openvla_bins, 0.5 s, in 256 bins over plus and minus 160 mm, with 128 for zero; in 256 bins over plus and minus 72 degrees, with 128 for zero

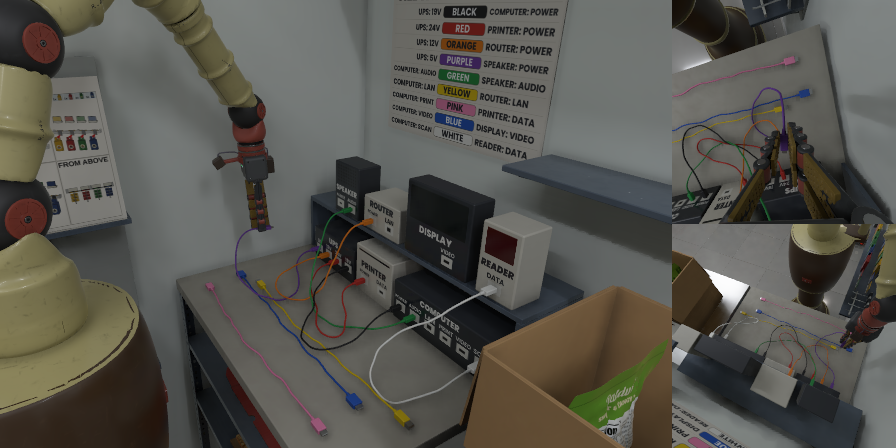R -188 -4 1233, 5 92 40, -31 -36 88, 12. Base. Camera 660, 0 -92 -40

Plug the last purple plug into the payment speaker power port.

212 96 164 128 111 121 0 128 128 128
